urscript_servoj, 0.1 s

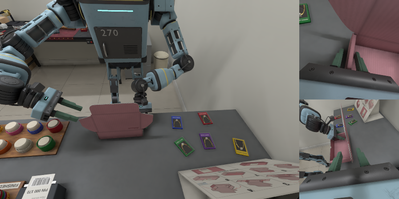R joints 83 39 -68 72 120 -65 -73, 580 -146 966, 2 81 -58, 100 -1 1, 44. L joints 57 25 -71 97 7 -74 69, 531 106 784, 64 2 -77, 0 -100 -3, 35. Torso joints 469. Base. Camera 940 86 1374, -71 9 -69, 10 99 3
servoj([1.4466, 0.6816, -1.1795, 1.2565, 2.0968, -1.1392, -1.2679]) # right
rq_move(154) # right
servoj([0.9987, 0.4392, -1.2349, 1.6895, 0.1248, -1.2899, 1.2116]) # left
rq_move(174) # left
set_torso([0.469])
set_base([0.000, 0.000, 0.0000])

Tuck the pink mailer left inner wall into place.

servoj([1.4447, 0.6806, -1.1798, 1.2545, 2.0972, -1.1393, -1.2695]) # right
servoj([0.9922, 0.4407, -1.2376, 1.6999, 0.0907, -1.2916, 1.2264]) # left
rq_move(159) # left
set_base([0.000, 0.000, 0.0004])
